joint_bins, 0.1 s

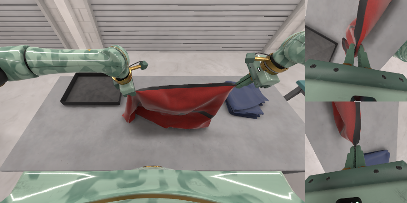R joints 64 72 -62 105 112 -91 -35, 452 -375 1177, 23 17 -96, 97 2 24, 3. L joints 87 32 -98 109 96 -86 29, 448 91 1135, 24 -11 -96, -94 -26 -20, 11. Torso joints 526. Base. Head 0 54. Camera 94 -1 1554, 58 0 -81, 0 -100 0

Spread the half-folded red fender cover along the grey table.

124 131 127 129 127 132 124 0 122 126 127 129 122 132 130 12 128 128 128 128 128 128
